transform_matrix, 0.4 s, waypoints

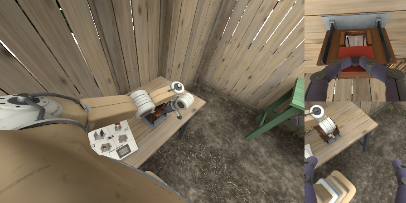R 363 -170 554, 49 47 -73, 62 -78 -8, 126, tips 0 -74 146, 0 74 147. L 489 246 159, 14 53 -83, -97 23 -2, 9, tips 0 14 145, 0 -12 145. Base. Head 36 46. Camera 82 46 713, 56 41 -72, 59 -81 0
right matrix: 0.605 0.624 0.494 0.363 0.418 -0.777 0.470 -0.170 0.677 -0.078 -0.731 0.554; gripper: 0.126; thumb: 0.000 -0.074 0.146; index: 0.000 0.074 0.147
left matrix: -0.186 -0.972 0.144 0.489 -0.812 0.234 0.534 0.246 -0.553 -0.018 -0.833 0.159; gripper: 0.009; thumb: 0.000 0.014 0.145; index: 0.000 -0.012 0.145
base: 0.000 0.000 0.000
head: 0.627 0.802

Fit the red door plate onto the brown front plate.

right matrix: 0.605 0.624 0.495 0.363 0.418 -0.778 0.470 -0.171 0.678 -0.077 -0.731 0.554
left matrix: -0.187 -0.971 0.146 0.491 -0.812 0.237 0.533 0.252 -0.553 -0.019 -0.833 0.156; gripper: 0.000; thumb: 0.000 -0.009 0.133; index: 0.000 0.022 0.124
